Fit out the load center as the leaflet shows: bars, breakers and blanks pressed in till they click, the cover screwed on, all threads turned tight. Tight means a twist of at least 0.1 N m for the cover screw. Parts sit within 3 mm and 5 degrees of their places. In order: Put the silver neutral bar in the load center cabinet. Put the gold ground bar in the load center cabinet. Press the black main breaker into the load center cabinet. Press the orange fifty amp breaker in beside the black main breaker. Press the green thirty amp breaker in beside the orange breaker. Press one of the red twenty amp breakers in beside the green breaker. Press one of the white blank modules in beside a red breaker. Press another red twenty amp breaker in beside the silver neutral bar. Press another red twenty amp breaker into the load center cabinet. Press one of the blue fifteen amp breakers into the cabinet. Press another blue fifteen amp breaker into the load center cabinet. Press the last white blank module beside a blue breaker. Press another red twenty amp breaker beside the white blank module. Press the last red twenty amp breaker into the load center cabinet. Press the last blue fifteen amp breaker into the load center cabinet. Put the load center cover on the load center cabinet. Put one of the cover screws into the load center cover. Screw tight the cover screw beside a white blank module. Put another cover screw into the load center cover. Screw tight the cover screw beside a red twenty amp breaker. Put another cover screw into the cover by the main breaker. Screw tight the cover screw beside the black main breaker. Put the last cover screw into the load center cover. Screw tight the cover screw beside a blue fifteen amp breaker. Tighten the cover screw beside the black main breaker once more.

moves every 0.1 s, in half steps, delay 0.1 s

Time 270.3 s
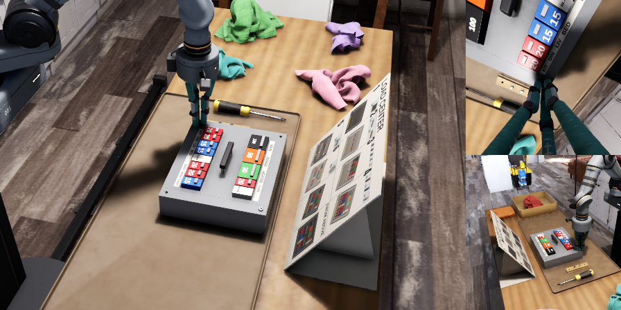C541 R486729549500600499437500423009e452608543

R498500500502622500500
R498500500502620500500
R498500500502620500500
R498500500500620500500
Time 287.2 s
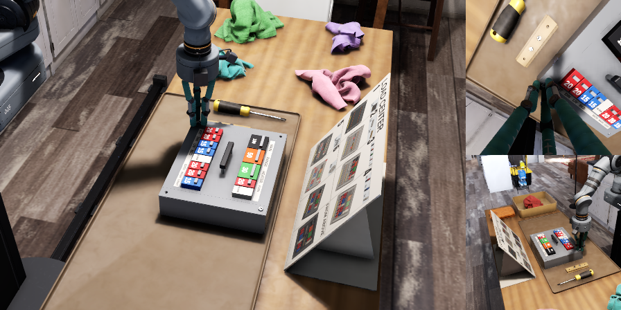C541 R486729549500600500599500486016e444615549

R500500502500384500500
R500500500500386500500
R500500500500386500500
R500500500500386500500
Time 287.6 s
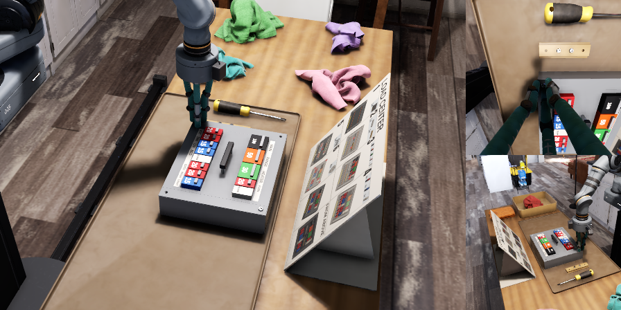C541 R486729549500600500581500558016e445613548

R500500500500386502500
R500500500500388502500
R502500500500386500500e505496495
R500500500500384500500
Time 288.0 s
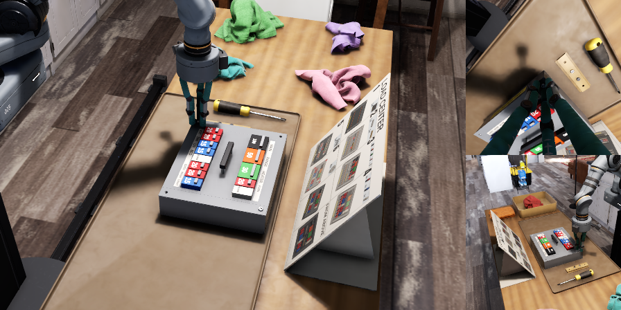C541 R486729549500600500498500600016e447611547

R500500500500384500500
R500500500500386502500
R500500500500386502500
R500500500500386500500
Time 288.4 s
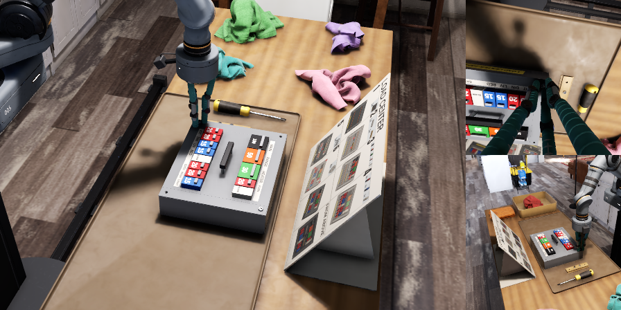C541 R486729549500600500423500563016e449610546

R500500500500386500500
R500502500500384500500e504500497
R500502500500386500500
R500500502500386500500
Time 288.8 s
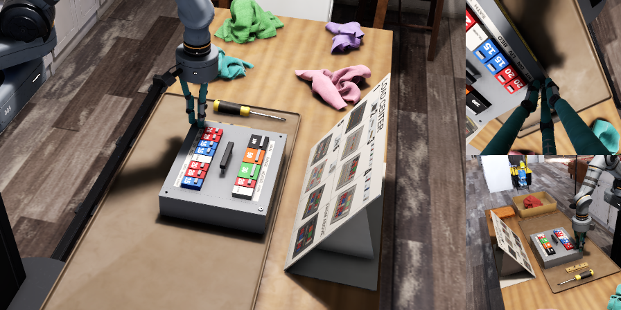C541 R486729549500600500400500493016e450609545

R500502500500386502500
R502502498500384502500
R502502500500394500500
R501502504500434500500
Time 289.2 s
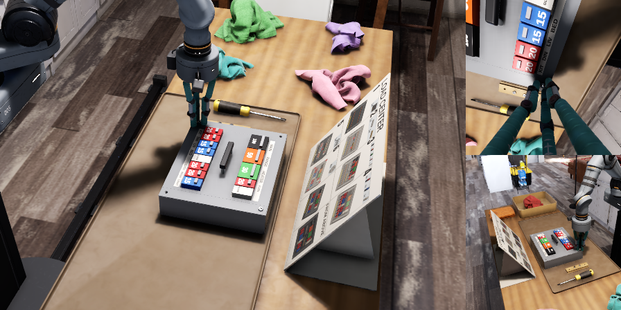C541 R486729549500600500447500415016e452608543

R501502504500476500500
hold
hold
R500502500500500500492
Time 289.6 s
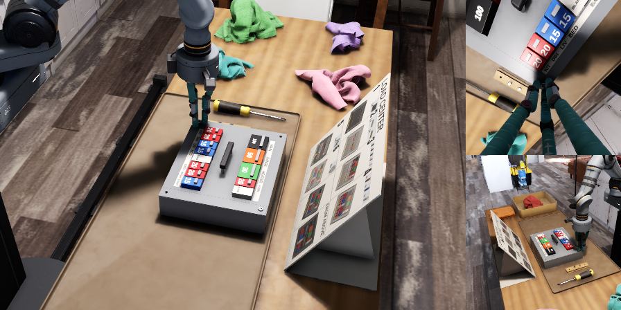C541 R486729549500600500456500410016e452608543

R500502500500500500484
hold
hold
hold
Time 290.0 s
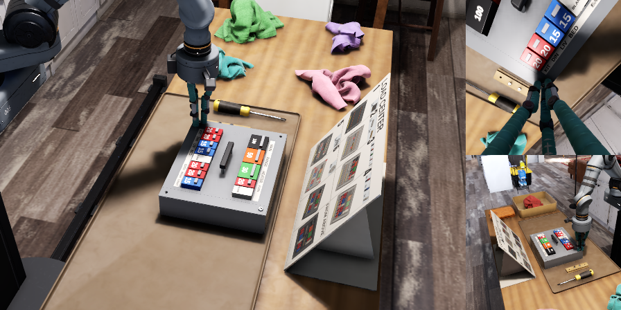C541 R486729549500600500457500410010e452608543

hold
hold
hold
R498500500500508500500
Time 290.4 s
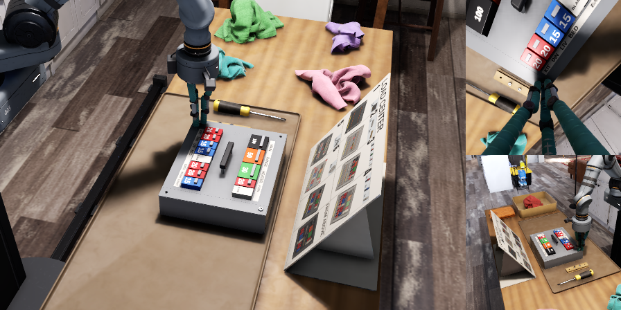C541 R486729549500600500456500410009e452608543

R498500500500548500500
R498500500500592500500
R498500500500612500500
R498500500500610500500
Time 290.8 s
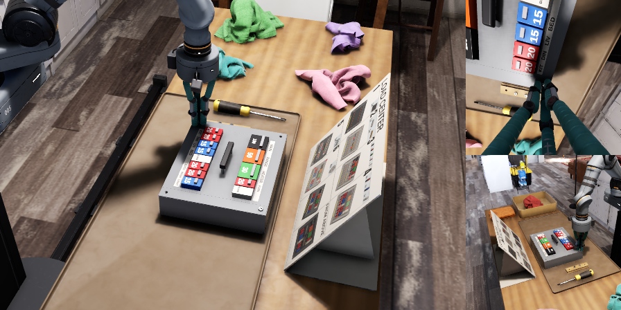C541 R486729549500600500421500438009e451608543

R498500500500584500500
R498500500500554500500e493504507
R498500500502542500500
R498500500502540500500
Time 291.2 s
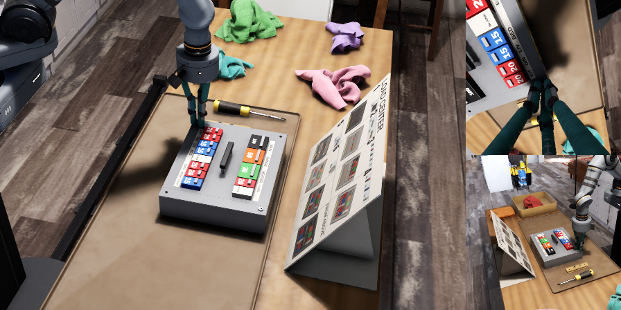C541 R486729549500600500400500493009e450609545

R498500500500538500500
R498500500500538500500
R498500500500538500500
R498500500500538500500
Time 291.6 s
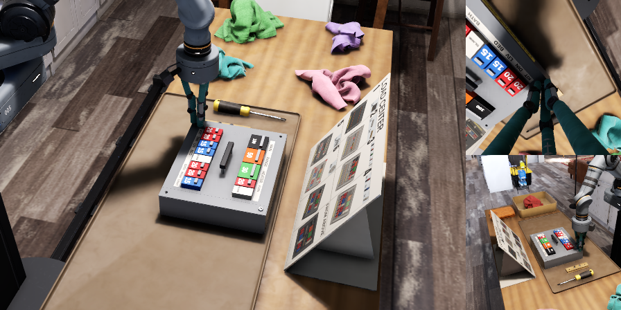C541 R486729549500600500402500518009e450609545

R498500500500538500500
R500500500500496500500
hold
hold
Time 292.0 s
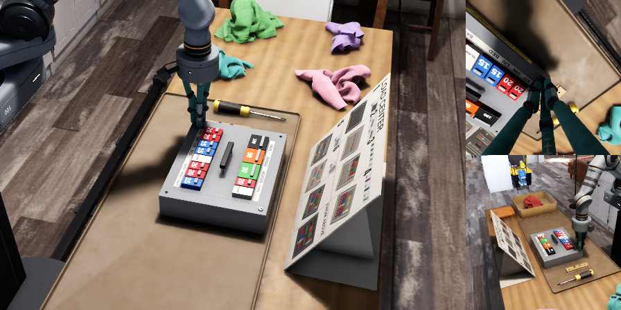C541 R486729549500600500404500527009e450610545

hold
hold
R498500500500462500510
R498500500500430500506
R498500500500446500500
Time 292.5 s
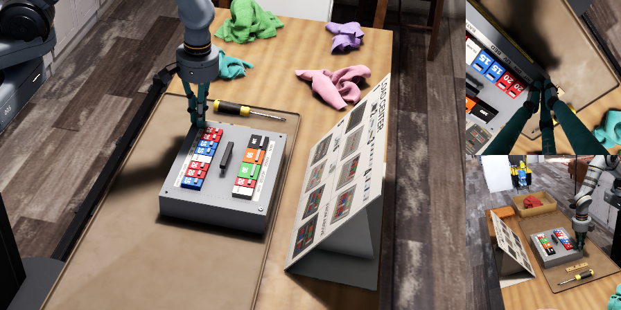C541 R486729549500600500400500508011e450609545

R500500500500480500500
hold
hold
hold
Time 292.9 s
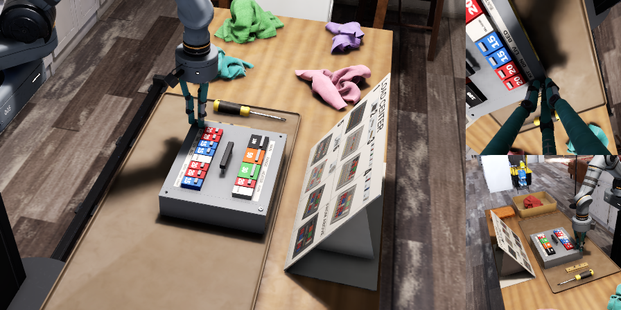C541 R486729549500600500400500492016e450609545

hold
R500500500500500500484
R500502500500508500500
R500502500500548500500
R500502502500590500500
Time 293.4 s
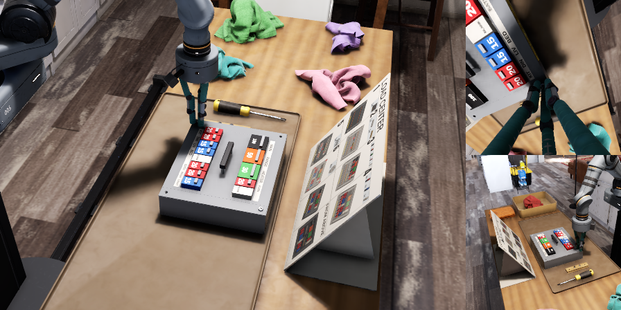C541 R486729549500600500400500499011e450609545

R500500500502608500500
R500500500502612500500
R500500500498466500500
hold
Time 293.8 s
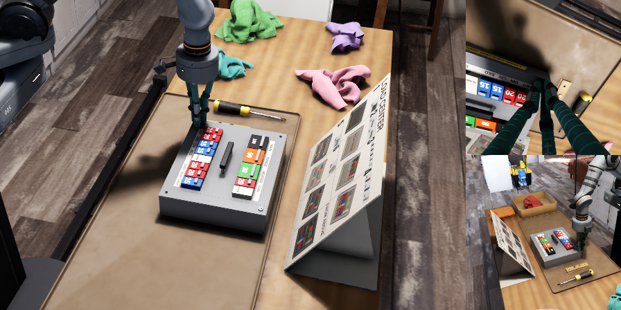C541 R486729549500600499412501547010e450609545

hold
hold
hold
R500500500500550500500
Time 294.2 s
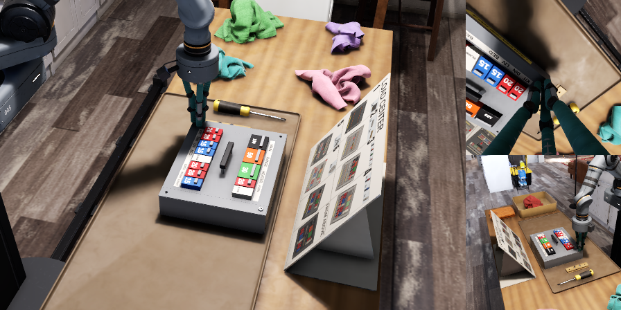C541 R486729549500600499405500532009e450609545

R500502500502598500500
R500502500502616498500
R498502500500616498500
R498502500500614500500
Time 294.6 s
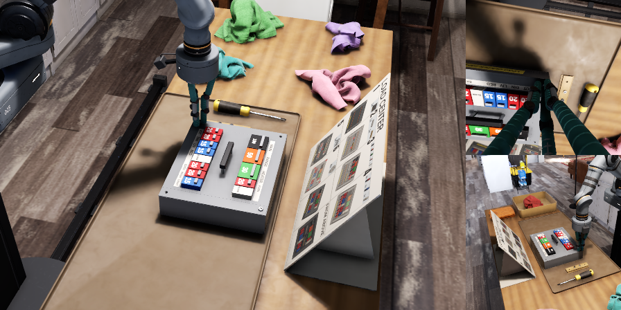C541 R486729549500600500447501585009e449610546

R498502500500616500500
R498502500500618500500e489514510
R498502500500608500511
R498502500500568498500
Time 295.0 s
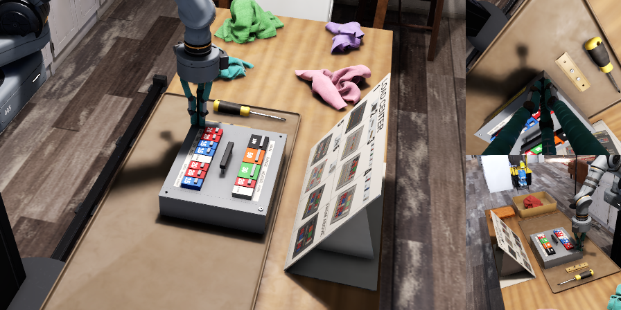C541 R486729549500600499530501595009e447611547

hold
R500502498500504500500
R500502498
hold
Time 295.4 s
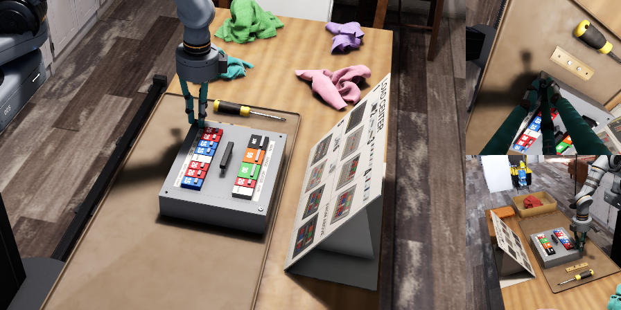C541 R486729549500600499549501587020e446612548

R500500498
hold
hold
hold
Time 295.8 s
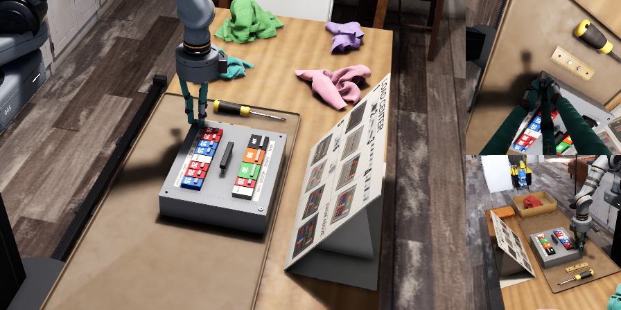C541 R486729549500600499549501587020e446612548

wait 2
R500502502500460500496
R498502502500428500500
R500502500500446500500
hold
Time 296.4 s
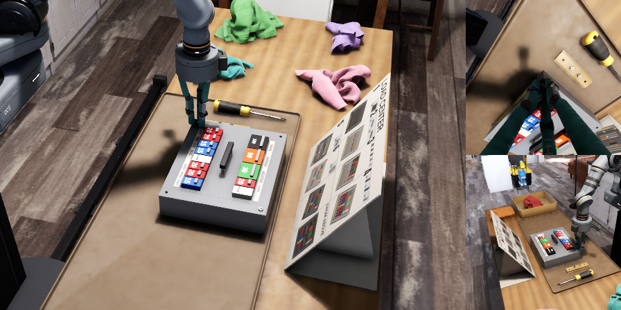C541 R486729550500600499519501598016e447611547

hold
R500502500500500500500
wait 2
R500502500500500500484
R502502500502500500500
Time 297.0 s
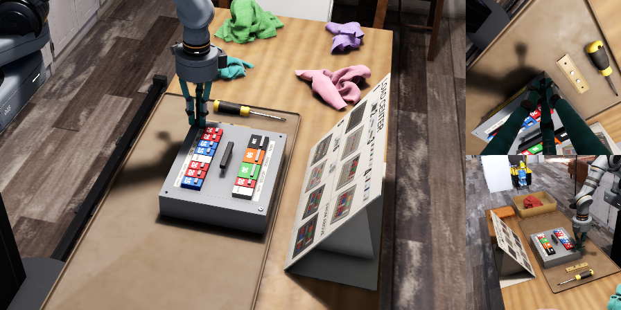C541 R486729549500600499516501599016e447611547

hold
R500502500500508502500
R498500500500546502500
R498500500500586500500
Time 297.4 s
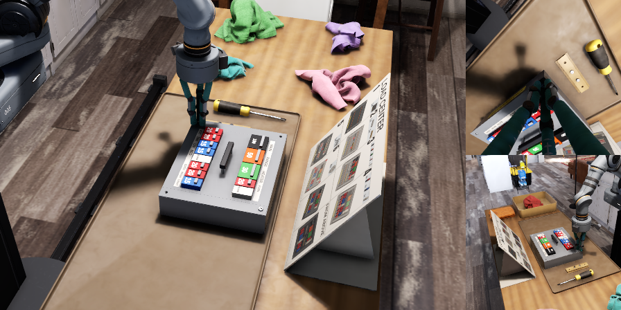C541 R486729549500600500518500598010e447611547

R498500500500604500500
R496500501500610500500
R496500501500610500500
R496500501502602500500
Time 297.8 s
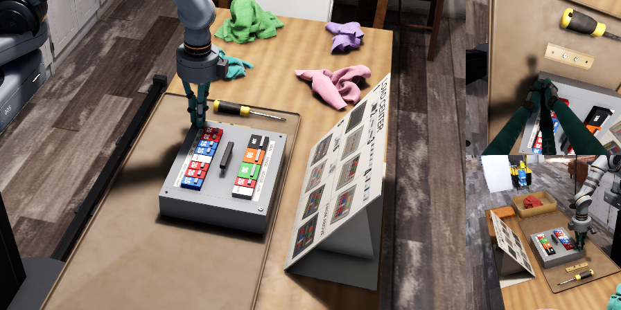C541 R486729549500600500583500556010e446613548

R498500500502568500500
hold
R498502500
hold
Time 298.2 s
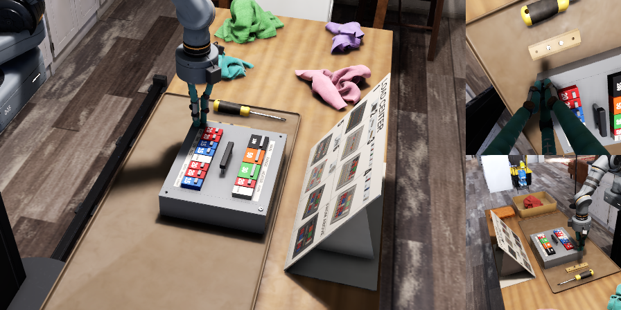C541 R486729549500600501598499519009e445613548

R498502500500500500511
hold
hold
hold
